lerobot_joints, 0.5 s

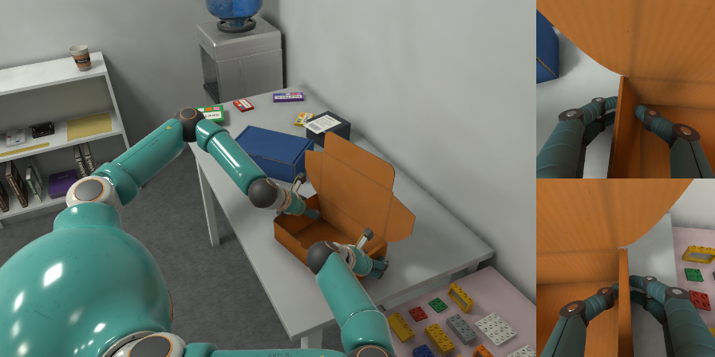R joints 116 65 -87 113 -144 62 -5, 662 -110 37, 78 13 -61, 16 -99 -1, 5, tips 0 -11 144, 12 11 145, -12 11 145. L joints 124 58 -90 114 -132 85 12, 627 125 43, 71 17 -69, 21 -98 -3, 19, tips 0 21 145, 12 -15 145, -12 -15 145. Torso joints 304. Base. Camera 119 -612 855, 36 70 -62, 87 -49 -4
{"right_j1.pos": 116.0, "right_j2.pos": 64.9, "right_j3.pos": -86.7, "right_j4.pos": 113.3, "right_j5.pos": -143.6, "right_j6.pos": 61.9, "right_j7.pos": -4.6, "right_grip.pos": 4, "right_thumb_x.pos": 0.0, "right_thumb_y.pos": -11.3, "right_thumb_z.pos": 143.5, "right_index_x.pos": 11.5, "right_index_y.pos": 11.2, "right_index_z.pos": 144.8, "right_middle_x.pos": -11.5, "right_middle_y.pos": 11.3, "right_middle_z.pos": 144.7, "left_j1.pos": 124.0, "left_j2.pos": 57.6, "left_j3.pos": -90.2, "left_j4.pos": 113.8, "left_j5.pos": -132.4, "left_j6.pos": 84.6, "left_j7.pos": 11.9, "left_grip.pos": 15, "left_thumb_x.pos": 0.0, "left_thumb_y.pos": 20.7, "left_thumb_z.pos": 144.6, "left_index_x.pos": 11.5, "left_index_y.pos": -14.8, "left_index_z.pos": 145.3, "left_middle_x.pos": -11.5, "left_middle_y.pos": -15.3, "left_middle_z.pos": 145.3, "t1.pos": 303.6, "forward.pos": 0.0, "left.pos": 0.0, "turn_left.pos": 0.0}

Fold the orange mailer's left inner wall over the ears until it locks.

{"right_j1.pos": 115.6, "right_j2.pos": 64.9, "right_j3.pos": -86.7, "right_j4.pos": 113.5, "right_j5.pos": -144.8, "right_j6.pos": 62.0, "right_j7.pos": -3.9, "right_grip.pos": 0, "right_thumb_x.pos": 0.0, "right_thumb_y.pos": -4.9, "right_thumb_z.pos": 140.9, "right_index_x.pos": 11.5, "right_index_y.pos": 6.1, "right_index_z.pos": 142.8, "right_middle_x.pos": -11.5, "right_middle_y.pos": 6.3, "right_middle_z.pos": 142.8, "left_j1.pos": 122.2, "left_j2.pos": 61.5, "left_j3.pos": -89.9, "left_j4.pos": 117.7, "left_j5.pos": -136.1, "left_j6.pos": 79.8, "left_j7.pos": 12.1, "left_grip.pos": 1, "left_thumb_x.pos": 0.0, "left_thumb_y.pos": 2.0, "left_thumb_z.pos": 137.4, "left_index_x.pos": 11.5, "left_index_y.pos": -0.5, "left_index_z.pos": 140.4, "left_middle_x.pos": -11.5, "left_middle_y.pos": -2.4, "left_middle_z.pos": 140.8, "t1.pos": 303.4, "forward.pos": 0.0, "left.pos": -0.1, "turn_left.pos": 0.0}
